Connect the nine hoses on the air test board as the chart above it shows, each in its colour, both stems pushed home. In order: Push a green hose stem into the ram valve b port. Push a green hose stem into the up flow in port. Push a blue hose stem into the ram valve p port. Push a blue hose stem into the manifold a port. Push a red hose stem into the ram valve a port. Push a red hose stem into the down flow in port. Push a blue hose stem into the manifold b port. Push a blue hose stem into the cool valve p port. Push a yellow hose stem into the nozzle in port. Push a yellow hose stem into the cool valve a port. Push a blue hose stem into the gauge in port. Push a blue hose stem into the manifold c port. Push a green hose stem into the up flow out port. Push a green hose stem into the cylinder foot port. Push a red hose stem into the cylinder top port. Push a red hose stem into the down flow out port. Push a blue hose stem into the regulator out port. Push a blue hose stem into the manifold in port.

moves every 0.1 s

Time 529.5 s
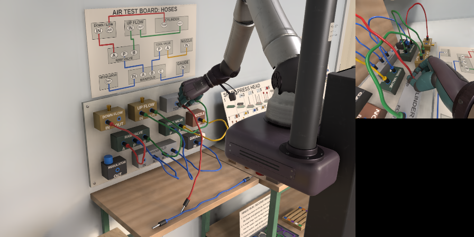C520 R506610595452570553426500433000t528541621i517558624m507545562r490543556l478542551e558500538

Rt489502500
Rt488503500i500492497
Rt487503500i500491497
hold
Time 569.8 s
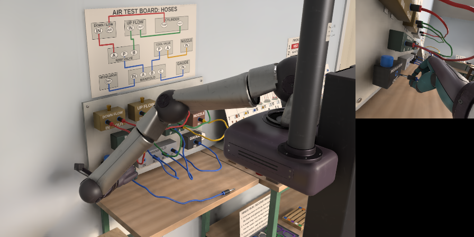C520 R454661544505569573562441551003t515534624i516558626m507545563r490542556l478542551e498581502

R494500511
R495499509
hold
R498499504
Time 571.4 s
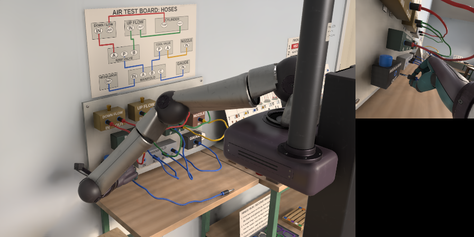C520 R455661543507569572563441551002t516535624i516559626m507545563r490543556l478542551e498581502

R503499499
hold
hold
hold
hold
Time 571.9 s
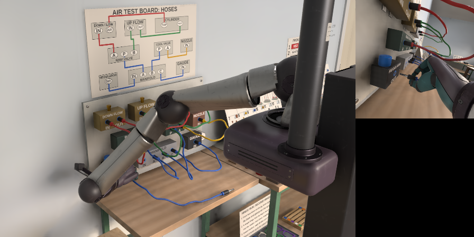C520 R456661543507569572563441550002t516535624i516559626m507545563r490543556l478542551e498581502

hold
R499499501500498500500
R496499502500496500500
R493499505500495500500
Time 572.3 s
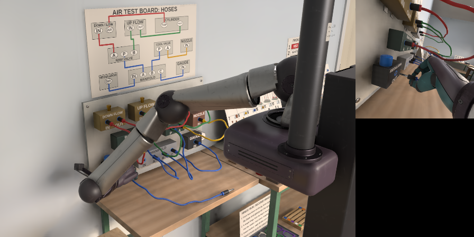C520 R455661543505569572562441552002t516535624i516559626m507545563r490543556l478542551e498581502

R492499507
R493498508
R495499507
R497499505
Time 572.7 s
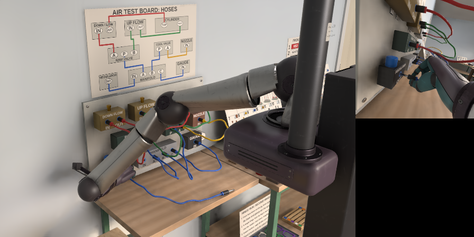C520 R452661545504569572561441553002t516535624i516559626m507545563r490543556l478542551e498582501

R499499503
hold
hold
hold
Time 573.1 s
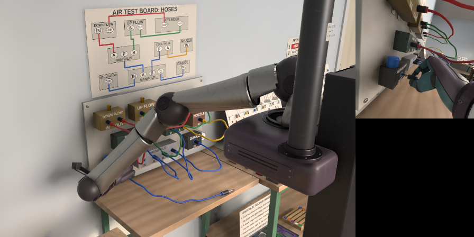C520 R452661546504569572560441553002t516535624i516559626m507545563r490543556l478542551e498582501

R501498500t503522491i505476490
R500498500t504532484i507466482
R499498501t505534483i508465481
R498498502t505535482i508464480
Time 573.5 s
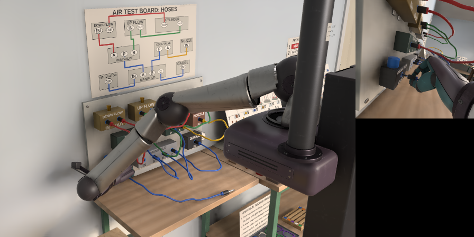C520 R451660546504569572561441553001t516536624i516558626m507545563r490543556l478542551e498582501

R497498503
R495498505
R494498507
R493498508
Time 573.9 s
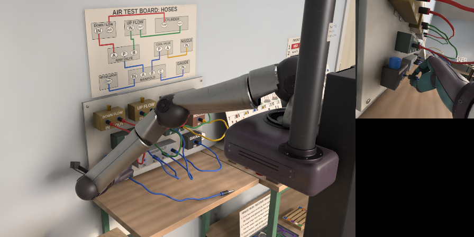C520 R450660546504569572561441553001t514536624i516559626m507545563r490543556l478542551e498583499

hold
hold
hold
Rt508532484
hold
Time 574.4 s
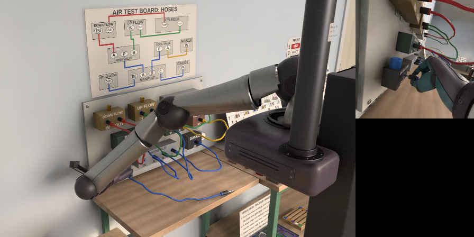C520 R450660547505569572561441553000t513537623i515559626m507545563r490543556l478542551e498584498

hold
R496500506t506533484i508462479
hold
hold
hold
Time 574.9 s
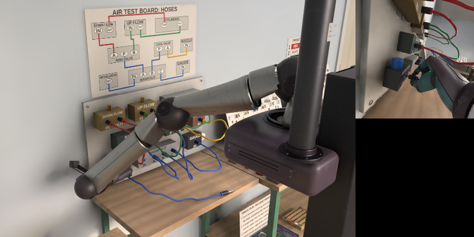C520 R449661548504569572561441553000t513537623i515559626m507545563r490543556l478542551e498585498

R499499502
hold
hold
R497499504t508539477i510456472
R495499505t508541476i510455470
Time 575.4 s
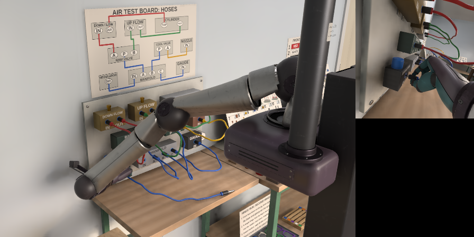C520 R449661548504569572561441553000t513537623i515560626m507545563r490543556l478542551e498585498

hold
Ri511453469
Rt508538477
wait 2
R498497503t504520492i505472489
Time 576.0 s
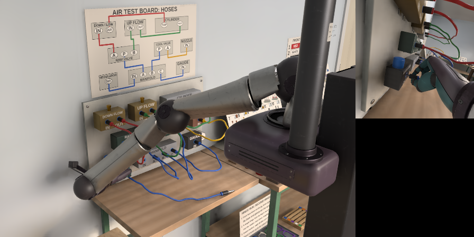C520 R448661548504569572561441553000t512540622i515562626m507545563r490543556l478542551e499586496

R499497502t500499500i500499500
R501498501499498502500t500498500i500502500
R503498499498498504500t501496500i500504500
R508498497496497509500i499504499
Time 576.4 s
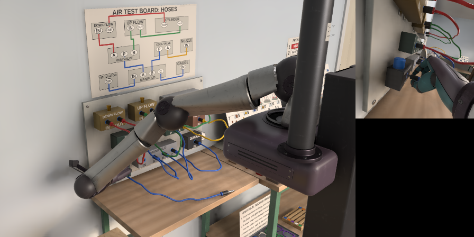C520 R448661549502570572561443554005t512536623i515565627m507545563r490543556l478542551e498584498

R511497495495496515500t501498500
R512497496494495518500t501497500i500500499m500499503r500499502l500499502
R512497496494495518500t501497501i500498500m500500504r501497504l501498503
R509498497t502497501i501497500m500497505r500498506l501498506
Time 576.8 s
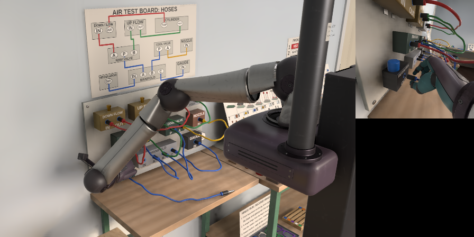C520 R450660547486573567567457561008t513532623i515566626m507544566r490541559l478540553e500574510

R506499498497498507500m500499506r500500504
Ri500498500m500500504r500500503
Rm499501504r500500502l500500502
Rm499501503r500500502l500500502
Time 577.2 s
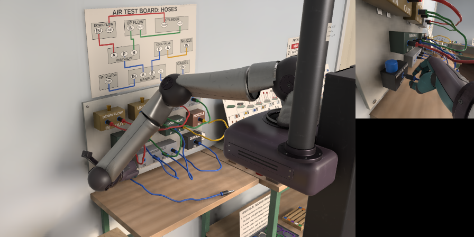C520 R451660547482573566568461562008t514531624i515564626m506543571r490540563l478540558e501572513

Rr500500502
Rt501503501i501493500m500500503r500500503l501500502
R501498500
Rt501504500i501492499
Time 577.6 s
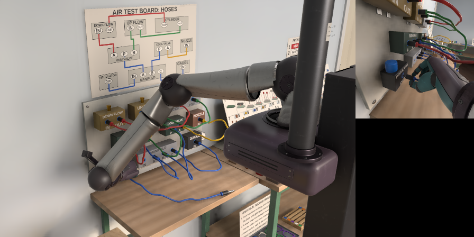C520 R451660547482573566568461562004t515533625i516560627m506543574r490541566l479539560e501571513

Rt500502500i500495499
Rt502518494i503481493m500500498r500500498l500500498
Rt504533485i507467483m500500497r500500497
Rt506542476i509458473m500500497l500500497
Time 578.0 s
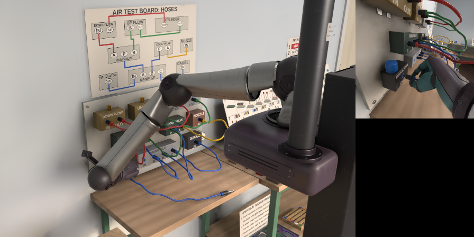C520 R451660547482573566568461562002t515534624i516558626m506544573r490541565l479540559e501571513

Rm500500497r500500497
Rt506541476i510458472m500500497r500500497l501500497
Rt506540477i510457472m500500497
R501499500m500500497r500500497l501501498
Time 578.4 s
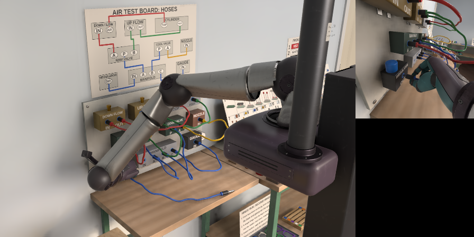C520 R451660547482573566568461562000t515537624i516559626m506544569r490540561l479540555e501571513

R500499501t506539478i510456472m500500497l500500498
R498499502
R496499504m500500497r500501497l500500498
R494499506
R492499509
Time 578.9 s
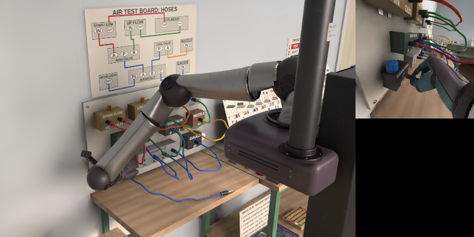C520 R451660547483574566568461562000t514537623i515560626m506544565r490541558l479540553e501572512

R490499511i510455471m500501498r500501499l500501499
R490498512
R490499511
R492499510t509538478i510454472m500500499r499501499l500501499
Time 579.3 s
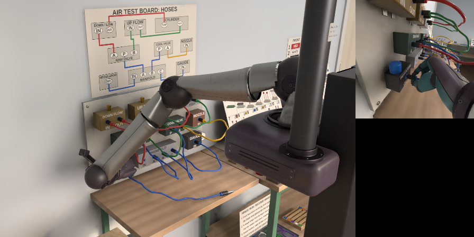C520 R448660549483574566568461562000t511538623i515561626m506545563r490542557l478541552e501573511

hold
hold
hold
R497499505t510540476i511453469
R496499506t510541474i511451467
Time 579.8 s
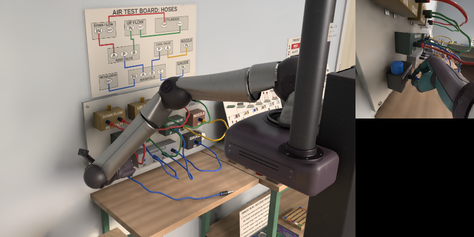C520 R448660549483574566568461562000t511539623i515561626m506545563r490543556l478542551e500573511

hold
R495498507i512450467
Rt511540475
hold
hold
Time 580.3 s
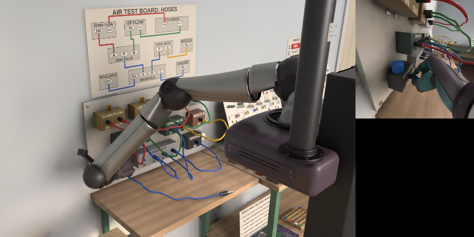C520 R447660549483574565568461562000t510540622i515563626m506545563r490543556l478542551e500574511

R497498506t508531484i508459479
R498498505t503511496i503485496
R500498504t500499500i500501500
R501498501t501497500i500504500
R503494496t501496500i499505500
R506490489t504493501i499504499m500499505r500500503l501498502
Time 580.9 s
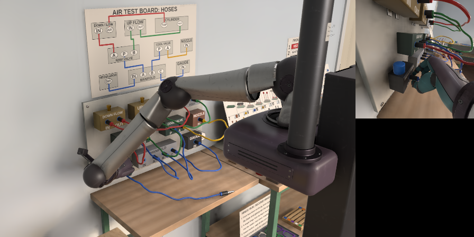C520 R447660550482573566568461562005t509536622i515566627m506545563r490543556l478542551e500573512

R507486480t506492501i500500499m500499504r500499504l500499503
R507487471499500500500t504495501i500498499m500499508r500498507l501498506
R510494461497498498500t502498501r500499504l500499504
R514502453493495496500i500498500r500501504
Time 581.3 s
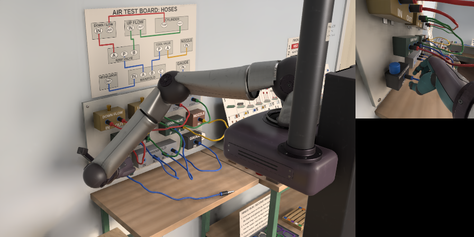C520 R449656543482574565568461563011t514529624i515566626m507543570r490541562l478540556e500569512

R521510449489491493500m500500502r500500502l500500502
R527516449485489490500m500500502r500500502
R533520453483487488500t501500500m500500502
R536522460483487487500m500500502r500499501l501500501
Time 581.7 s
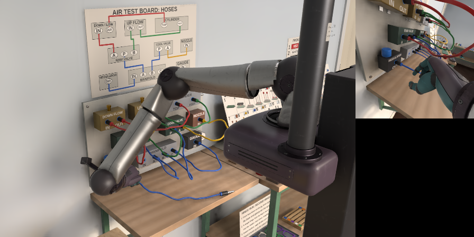C520 R456661527483583553557465574010t514529624i515565626m507543573r490541565l478539558e500566513

R540522469483487486500r500499501l501500501
R544521477484486485500
R548517486485486484500r500500501l500500501
R550514493485486483500e519492528
